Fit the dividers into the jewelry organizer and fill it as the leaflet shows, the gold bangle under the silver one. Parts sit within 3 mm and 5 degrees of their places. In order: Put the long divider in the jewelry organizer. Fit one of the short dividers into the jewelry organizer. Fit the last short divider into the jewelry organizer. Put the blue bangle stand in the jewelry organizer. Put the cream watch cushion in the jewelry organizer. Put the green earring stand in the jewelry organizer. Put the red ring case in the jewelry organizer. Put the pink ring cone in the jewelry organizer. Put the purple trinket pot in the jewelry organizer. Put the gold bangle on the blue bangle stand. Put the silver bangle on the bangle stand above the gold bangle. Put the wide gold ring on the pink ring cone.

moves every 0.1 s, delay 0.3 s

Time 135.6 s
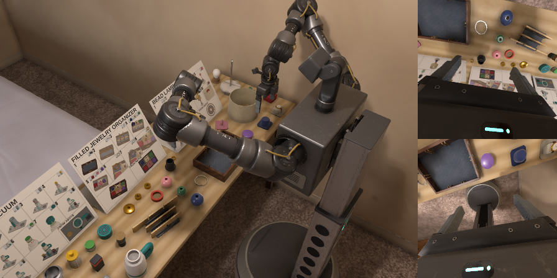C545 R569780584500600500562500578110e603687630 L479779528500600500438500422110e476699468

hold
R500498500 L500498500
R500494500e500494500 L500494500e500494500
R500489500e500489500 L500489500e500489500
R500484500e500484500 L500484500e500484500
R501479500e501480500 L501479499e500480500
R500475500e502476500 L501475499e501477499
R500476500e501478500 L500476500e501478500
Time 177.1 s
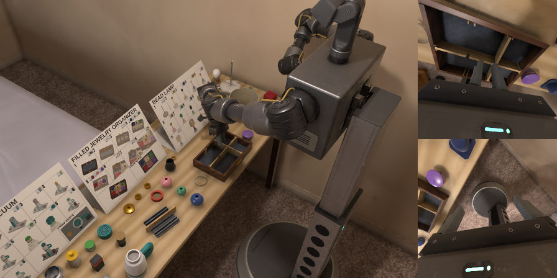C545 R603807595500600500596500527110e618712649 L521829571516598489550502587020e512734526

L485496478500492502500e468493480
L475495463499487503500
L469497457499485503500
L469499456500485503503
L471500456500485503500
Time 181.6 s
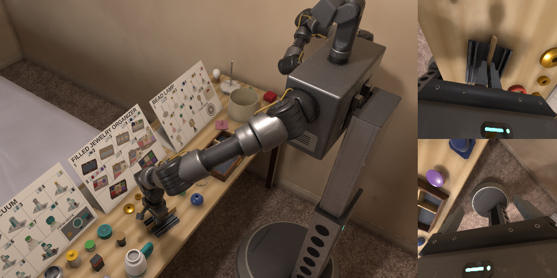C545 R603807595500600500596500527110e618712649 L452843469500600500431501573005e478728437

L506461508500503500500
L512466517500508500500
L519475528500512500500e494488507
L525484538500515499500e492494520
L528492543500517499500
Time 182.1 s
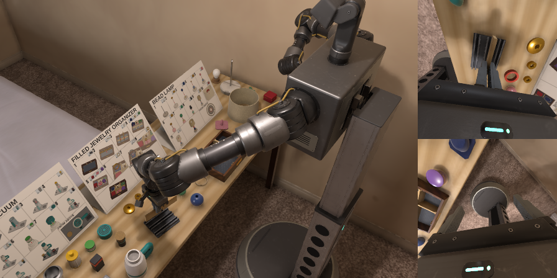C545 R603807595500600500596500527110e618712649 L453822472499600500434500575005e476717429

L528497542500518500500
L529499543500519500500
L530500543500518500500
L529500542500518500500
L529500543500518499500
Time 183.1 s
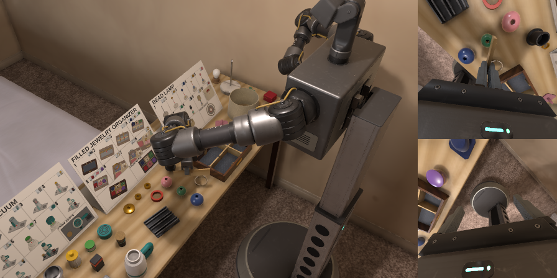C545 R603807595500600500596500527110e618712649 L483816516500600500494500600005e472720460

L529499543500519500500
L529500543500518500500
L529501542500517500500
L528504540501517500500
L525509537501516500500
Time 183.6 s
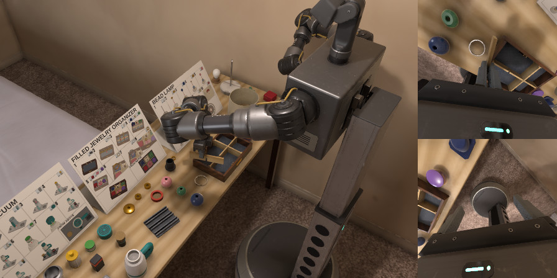C545 R603807595500600500596500527110e618712649 L499816540500600500529500596005e478722487

L520517528500512500500
L514522519500508500500
L507523510501505500500
L502521503
L500513500
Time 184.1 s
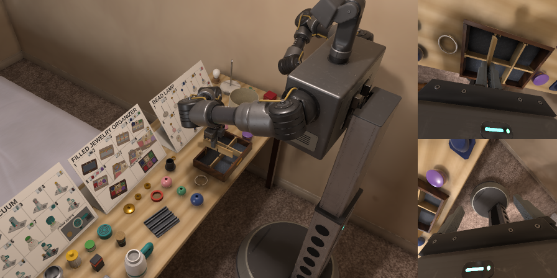C545 R603807595500600500596500527110e618712649 L512822559500600499554501584005e490725509

hold
hold
hold
hold
L500501499502500503500
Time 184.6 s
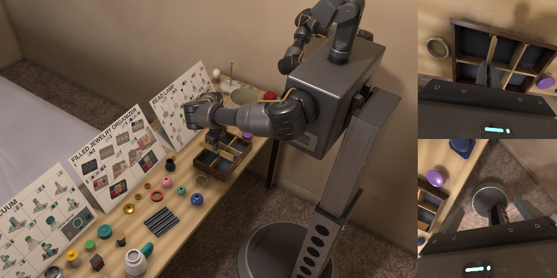C545 R603807595500600500596500527110e618712649 L513829561500600500557500582005e495730511

L500503499503500505500
L500505499503500504500
L500505500e501500501
L501504500
L501504500
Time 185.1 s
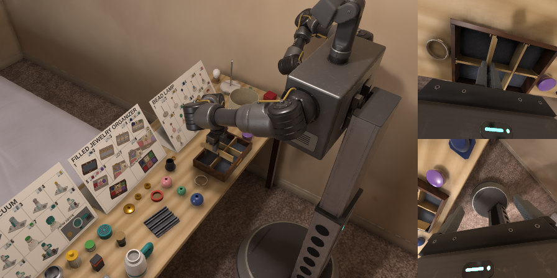C545 R603807595500600500596500527110e618712649 L513830561496600503557500582005e494730511

L501504499499499498500
L500503500498500497500
L500503500497500497500
L499504500498500497500
L499505500499500498500
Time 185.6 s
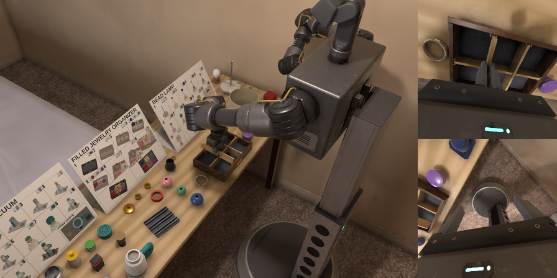C545 R603807595500600500596500527110e618712649 L513833561497600503556500583005e495731511

L499505500
L500505500
L501505500
L501505500
L500505500
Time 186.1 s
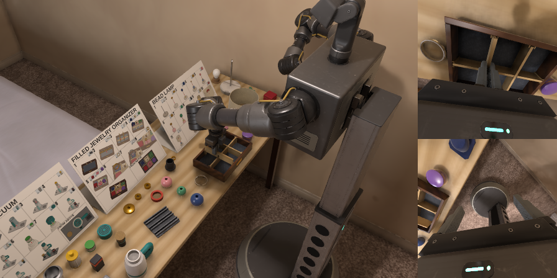C545 R603807595500600500596500527110e618712649 L513835561500600500556500583005e497732512

L500505500
L500505500
L499505500
L500505500
L500505500
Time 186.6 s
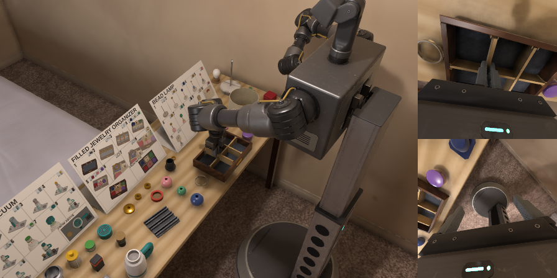C545 R603807595500600500596500527110e618712649 L513838561500600500556500583005e498734513

L500505499
L500505499
L500505500
hold
hold
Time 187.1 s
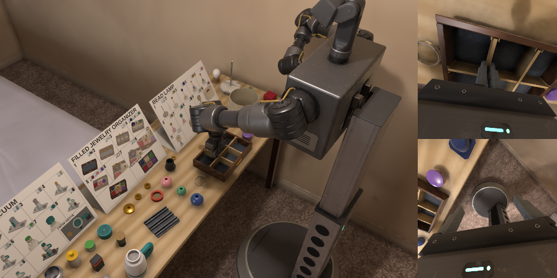C545 R603807595500600500596500527110e618712649 L513841561500600500556500583005e500736513

hold
L500500500
hold
hold
hold
L500500500500500500515
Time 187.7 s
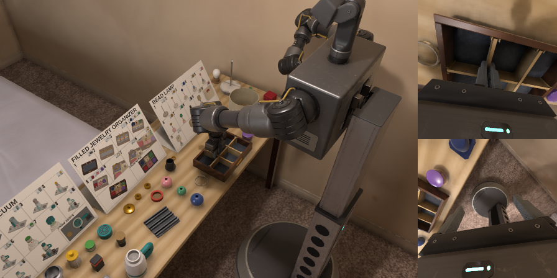C545 R603807595500600500596500527110e618712649 L513842561500600500556500583005e500736513

hold
hold
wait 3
L500488500
L500474500
L498464498
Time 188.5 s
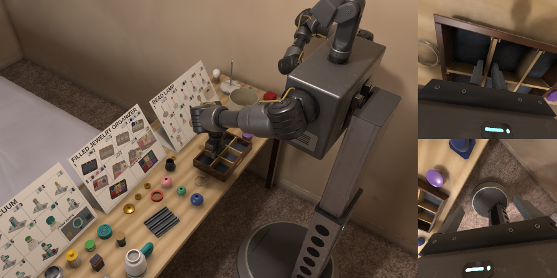C545 R603807595500600500596500527110e618712649 L513842561500600500556500583020e500736513

L496461493
L489465483
L481472472
L475484463
L470493457
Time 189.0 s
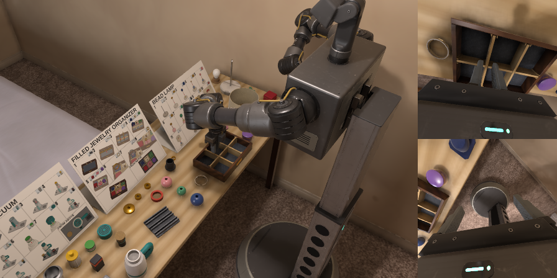C545 R603807595500600500596500527110e618712649 L512828560500600500556500583020e493729510

L470498455
L470500455
L471500456e483491457
L471500456e485489457
L472500459
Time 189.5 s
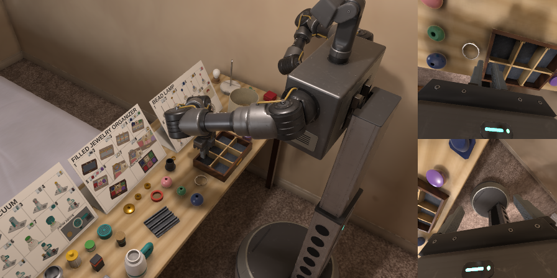C545 R603807595500600500596500527110e618712649 L499820540500600500556500583020e479722490

L472500460
L479500469
L486500479
L493500490
L498500497
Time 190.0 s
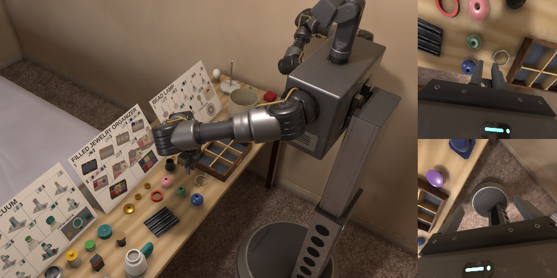C545 R603807595500600500596500527110e618712649 L483820517500600500556500583020e472717466

hold
hold
B500500501
B500500507
B501500519
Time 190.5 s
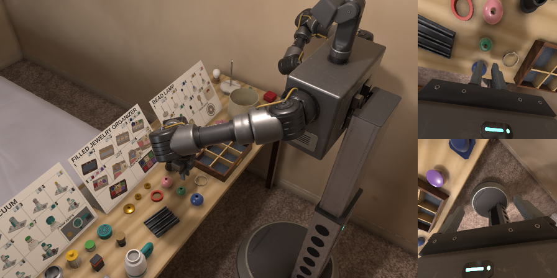C545 R603807595500600500596500527110e618712649 L479820511500600500556500583020e471716460

B501500532
L499500498 B501500544
R498499499 B502500555
B502500563
R499500499 B502500568
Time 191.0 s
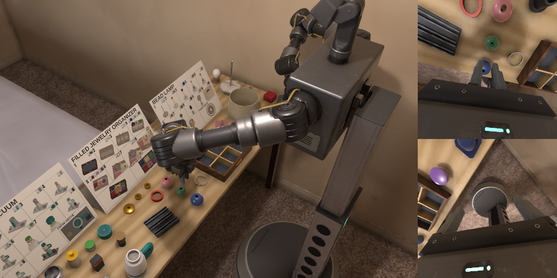C545 R598807594500600500595500532110e610712649 L479820504500600500552500586020e473716453

L500500499 B502500572
B503500575
B503500572
B502500567
B502500562
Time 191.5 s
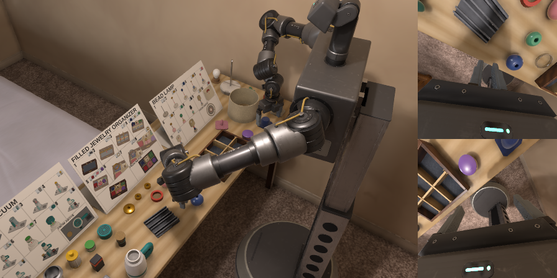C545 R574807587500600500584500554110e573712644 L481820470500600500529500596020e488716420

B502500554
B501500543
R501500501 L500500502 B501500530
B501500517
R501500502 L499499502
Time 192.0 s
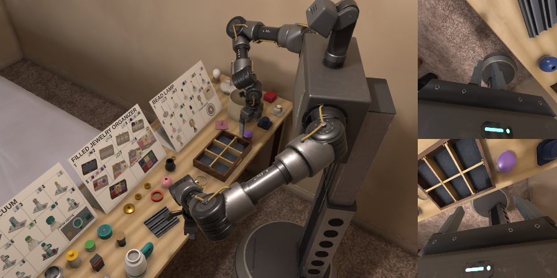C545 R552807575500600500568500573110e537712629 L491820438500600500505500600020e510716391

hold
hold
hold
hold
hold
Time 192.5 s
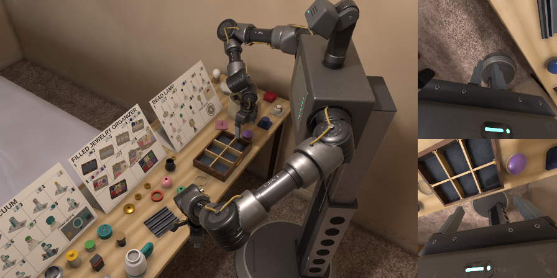C545 R547807571500600500563500577110e529712624 L494820431500600500499500600020e516716386

hold
hold
R509503508500507500496
R518507517500515500490
R526511525500522500500
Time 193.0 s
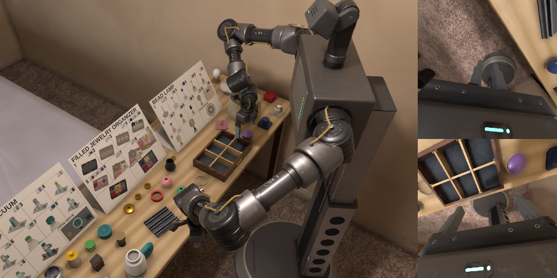C545 R548807571500600500563500577110e529712625 L494820432500600500499500600020e516716386

R531514531500527500493
R533515535500530500500
R531514536499531500494
R529514536499531501500
R527515539500530501493
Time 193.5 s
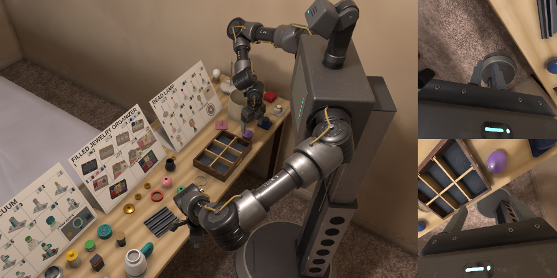C545 R558812581500600500584500554093e543716637 L494820432500600500499500600020e516716386

R523515541500530500500
R521515543500531500493
R517515544500530500500
R514515544500529500496
R511516539500526501500
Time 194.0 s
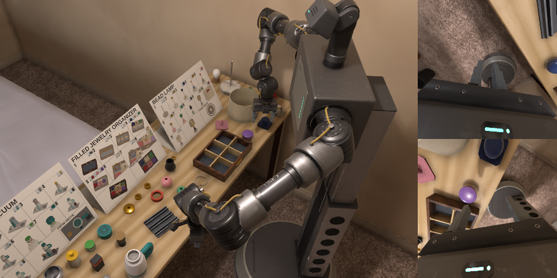C545 R573820603500600500600500497080e578712655 L494819432500600500499500600020e516716386

R509518532500521501500
R506518520500513500500
R503516509500506500500
R501510503
hold
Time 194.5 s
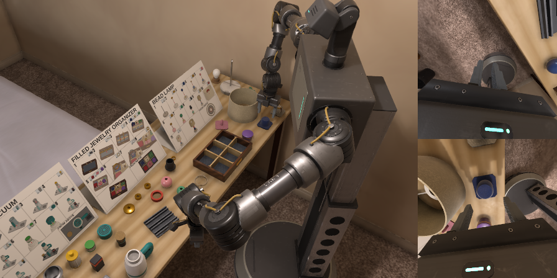C545 R581830625500600500586500449069e592706659 L494820432500600500499500600020e516716386

R500500500500500500500
hold
R500501500
R499508499
R499516499
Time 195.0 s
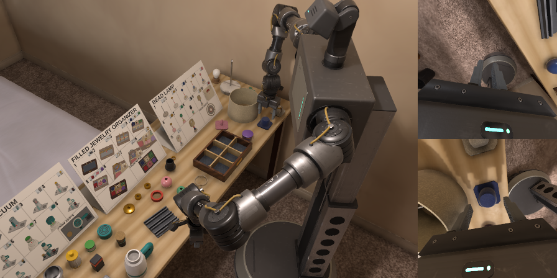C545 R582834627500600500583500444069e591709658 L494820432500600500499500600020e516716386

R500520499
R501519500
R500515500
R500510500
R500505500
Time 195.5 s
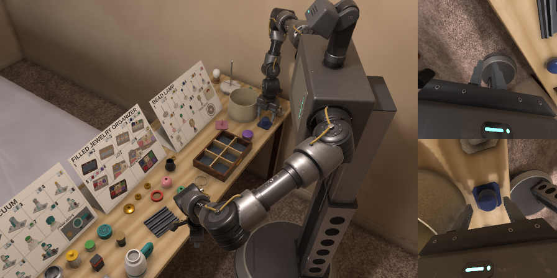C545 R581839627500600500583500444069e588714657 L494820432500600500499500600020e516716386

hold
hold
R500499500500501500471
hold
hold
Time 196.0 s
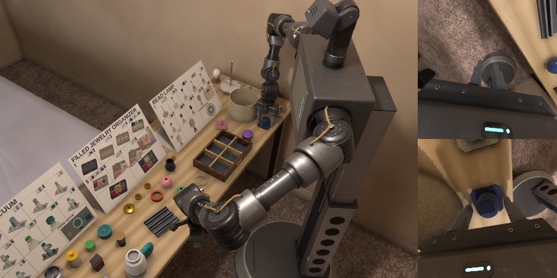C545 R581845627500600500583500444069e586718655 L494820432500600500499500600020e516716386

hold
hold
hold
hold
R500500499500500500493
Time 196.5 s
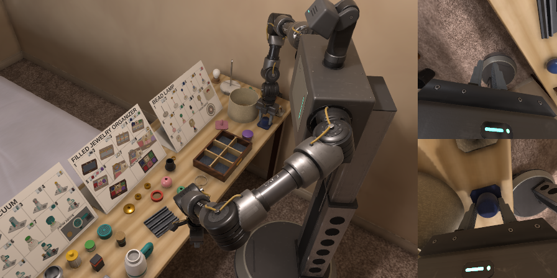C545 R581845627500600500582500443046e586717655 L494820432500600500499500600020e516716386

R500500499500500500504
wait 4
R501487500
R500473500
R496463497
R491461491
R481467483
R470477474
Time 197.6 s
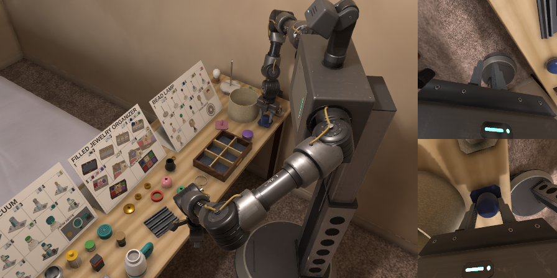C545 R582841627500600500582500443046e589713657 L494820432500600500499500600020e516716386

R464488468
R460495464
R459499463
R460500464
R461499463500501500500
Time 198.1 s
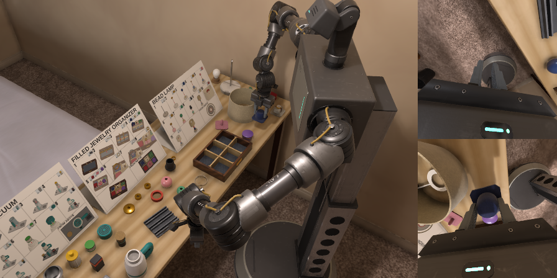C545 R572824618500600500582500443046e586708658 L494819432500600500499500600020e516716386

R461499463e449514474
R460500463
R460500464
R460500464
R461499464
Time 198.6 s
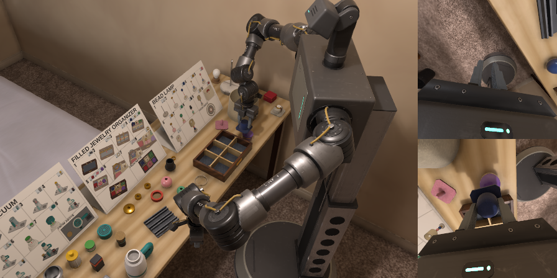C545 R548824596500600500582500443046e560718647 L494820432500600500499500600020e516716386

R461499464500501500500
R461500464
R460500464
R460501464
R465504467
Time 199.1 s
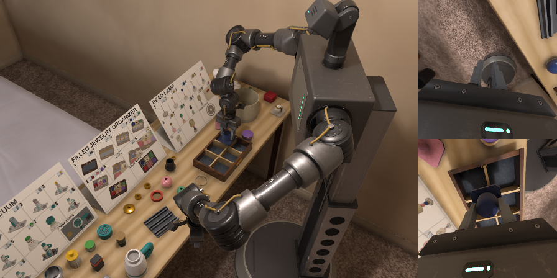C545 R526824576500600500581500442046e537723628 L494820432500600500499500600020e516716386

R471507472
R481511483500501501500
R490514492
R497510498
hold
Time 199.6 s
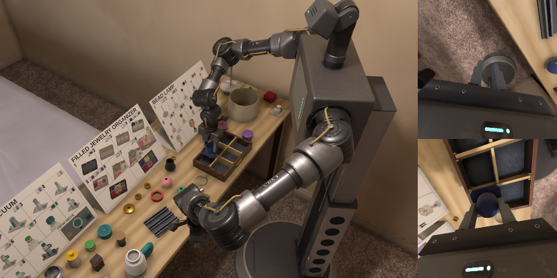C545 R506826557501600500581499442046e523726607 L494820432500600500499500600020e516716386

hold
hold
R500505500
R500512501
R501516501
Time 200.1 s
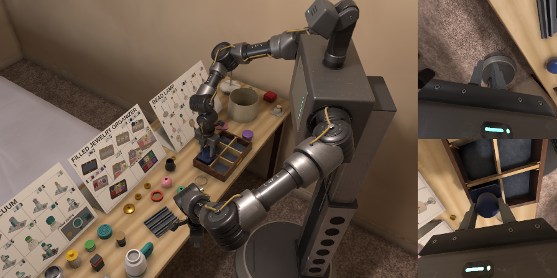C545 R503830555500600500581500441046e523729604 L494820432500600500499500600020e516716386

R501518500
R500518500
R500516500
R501512500
R500508500500500500510
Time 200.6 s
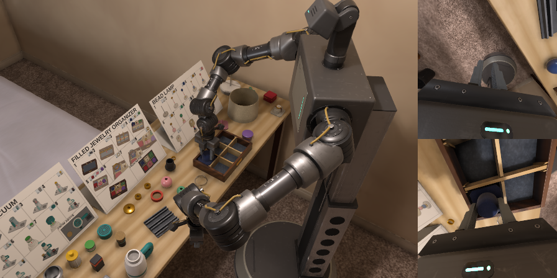C545 R503835555500600500581500441046e524732602 L494820432500600500499500600020e516716386

R500505500500500500506
hold
hold
hold
hold
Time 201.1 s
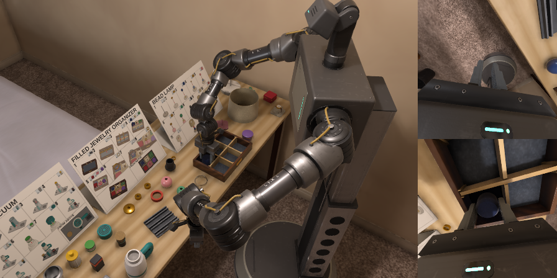C545 R503842555500600500581500441055e525736599 L494820432500600500499500600020e516716386

R500487500e496490504
R502475501
R509471506
R520474511
R531480518
R540489524500499500500
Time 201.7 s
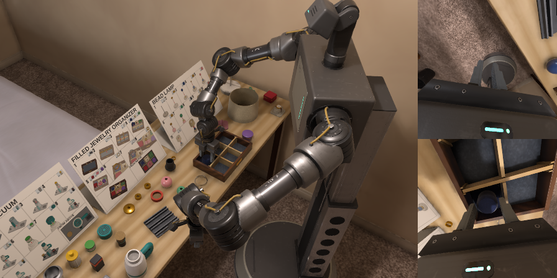C545 R503837555500600500581500441052e524732602 L494820432500600500499500600020e516716386

R545496527
R546499526500500499503
R546500526500500499500
R545500526
R545501526
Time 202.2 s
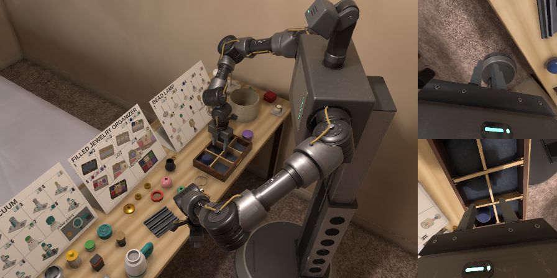C545 R521828566499600500581501442052e531728618 L494820432500600500499500600020e516716386

R545501528e534496530
R544500530e538493531
R542500531e542491531
R540500533e546488530
R540500535500499500500e549483530
